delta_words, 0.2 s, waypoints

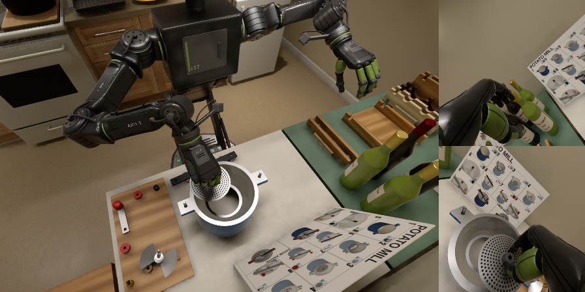R -26 553 276, 0 100 0, 56 0 -83, 7, tips 16 31 124, 16 61 125, 7 45 63, -10 43 56, -22 42 51. L 394 420 504, 27 89 -37, -33 45 83, 51, tips 15 -14 124, 21 -80 125, 4 -80 126, -13 -80 122, -28 -82 109. Base. Camera 759, 0 81 58, 100 0 0

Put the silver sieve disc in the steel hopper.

R right 34 down 18 near 9 ccw 1 close 7t501511497i501489497m500500500r500500500l500500500 L right 0 tipaway 0 close 1t500501500i500500500m500499500r500500500 B500500500
